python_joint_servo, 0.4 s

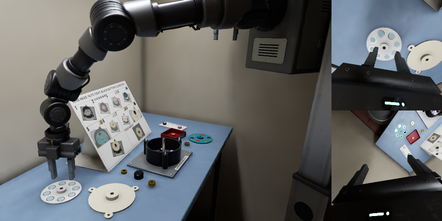R joints 147 -4 -133 104 -30 45 -159, 457 -21 488, 0 0 -100, 0 100 0, 110. L joints 62 78 -121 58 -34 22 -130, 270 768 60, 0 0 -100, -55 -84 0, 47. Torso joints 926. Base. Camera -454 808 479, 84 -47 -29, -48 -88 2
right.servo_j([2.559, -0.077, -2.325, 1.820, -0.525, 0.778, -2.777])
right.gripper.move(0.110)
left.servo_j([1.089, 1.359, -2.117, 1.004, -0.601, 0.384, -2.272])
left.gripper.move(0.047)
torso.move(0.926)
base.move(0.000, 0.000, 0.000)

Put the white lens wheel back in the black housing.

right.servo_j([2.556, -0.079, -2.326, 1.819, -0.525, 0.777, -2.777])
left.servo_j([1.065, 1.339, -2.125, 0.949, -0.573, 0.419, -2.247])
torso.move(0.927)
